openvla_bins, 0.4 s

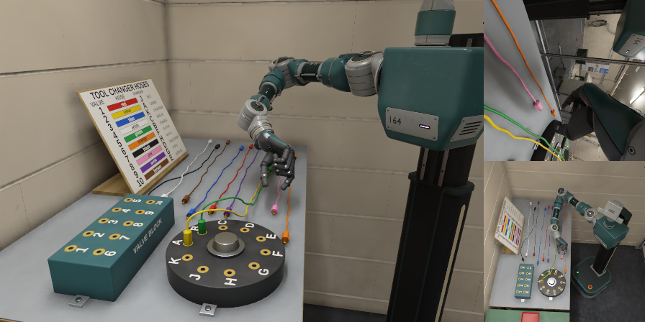R 83 57 851, -25 83 -50, 96 15 -23, 17, tips 15 24 125, 15 70 125, 6 43 74, -10 40 66, -21 39 60. Base. Camera 404, 1 -95 -32

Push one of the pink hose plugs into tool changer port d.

131 141 135 118 116 128 45 128 128 128 128 128 128 128 128 128 128 128 128 128 128 128 128 128 128
